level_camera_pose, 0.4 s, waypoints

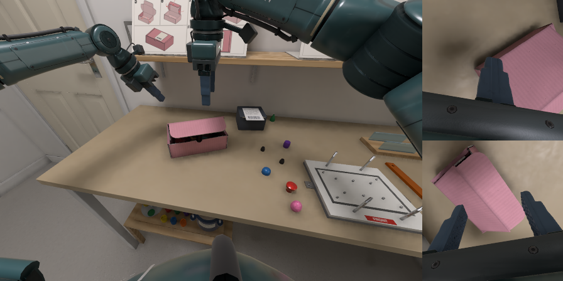R -6 134 376, 0 100 9, -15 9 -99, 70. L -187 197 508, 40 84 37, 86 -21 -47, 0. Base. Camera 374, 0 62 79, 100 0 0
R498533344500600509485509401070 L453549377540584537586479453000 B500500500

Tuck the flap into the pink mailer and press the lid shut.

R498548344 L453564377540584537586479453000
